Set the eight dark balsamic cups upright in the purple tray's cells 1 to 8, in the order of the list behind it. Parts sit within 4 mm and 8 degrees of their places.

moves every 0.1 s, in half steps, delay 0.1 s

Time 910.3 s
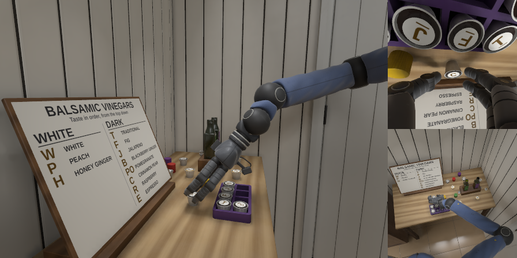C509 R500565399433574494490483402042t500467677i515532678m485532678e651476455

Rt500504500i500495500m500495500
Rt500504500i500496500m500497500
Ri500497500
hold
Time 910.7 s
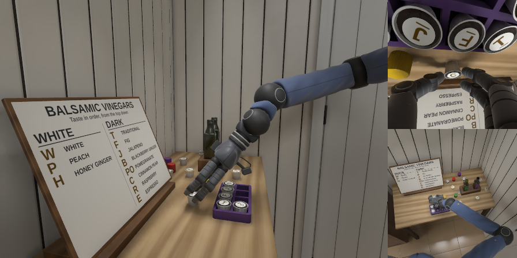C509 R500565399433574494490483402032t500472677i515528678m485527678e651476455

Rt500504499i500497499m500498500
R501494497
R501474497500498500500
R507450496498496501500t500504499i500496499m500498499e516472505
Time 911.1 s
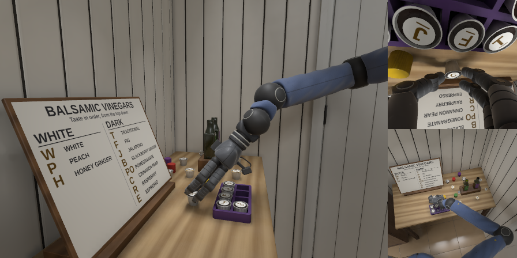C509 R500564399433574494490483402030t500474677i515528678m485526678e651476455

R535436493499490503500i500495499e548460508
R566436487497482504500
R589456484496480505500t500504499m500499500
R600484480495478503500t500505499i500494499m500499500
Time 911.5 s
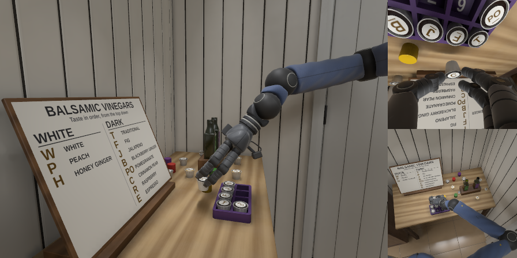C509 R509552397432573487500482402029t500474676i515528678m485524677e661469456

R597504482496478502500i500493498m500498500
R586512483496482502500t500506498e597504491
R562514485496486502500t500506498i500491498m500497500
R537512489498490501500i500493498m500498500
